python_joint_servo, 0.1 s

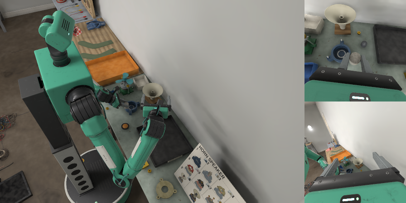R joints 8 30 41 137 -73 88 -19, 398 -308 1379, 50 85 -15, 86 -51 -3, 110. L joints 9 36 -73 127 -25 -77 -108, 371 90 944, 71 -11 -69, -15 -99 0, 35. Torso joints 853. Base. Camera 32 -954 2183, 31 59 -75, 88 -47 0
right.servo_j([0.141, 0.523, 0.709, 2.387, -1.268, 1.532, -0.331])
right.gripper.move(0.110)
left.servo_j([0.159, 0.635, -1.271, 2.210, -0.429, -1.344, -1.887])
left.gripper.move(0.035)
torso.move(0.853)
base.move(0.000, 0.000, 0.000)

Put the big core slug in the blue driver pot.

left.servo_j([0.153, 0.747, -1.236, 2.205, -0.403, -1.253, -1.834])
left.gripper.move(0.025)
